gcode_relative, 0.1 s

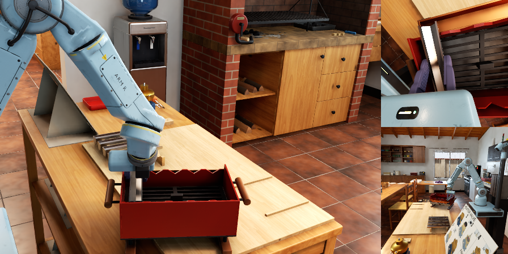R 487 36 143, 18 43 -88, 92 -40 0, 29. Base. Camera 123 -796 657, 47 79 -38, 87 -50 4

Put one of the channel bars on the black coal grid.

G91 G1 X-0.4 Y0.4 Z-0.3 A0.3 B0.0 C0.0 S39.3
